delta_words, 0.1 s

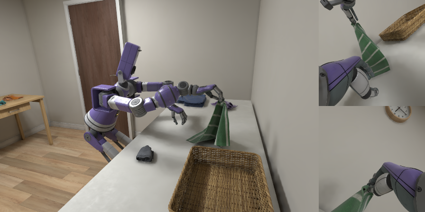R 333 306 1051, 67 68 -29, 63 -73 -27, 0, tips 16 44 124, 23 55 127, 6 44 122, -13 47 121. L 117 524 1260, 17 98 -11, -82 21 53, 33, tips 14 -23 124, 21 -71 126, 4 -71 125, -13 -72 122. Base. Camera 1393, -1 30 95, 100 5 0

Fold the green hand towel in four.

R right 5 up 1 away 17t505538477i496470485m498495497r500500500 L right 0 open 1t500500500i500500499m500500500r500500500 B501487499
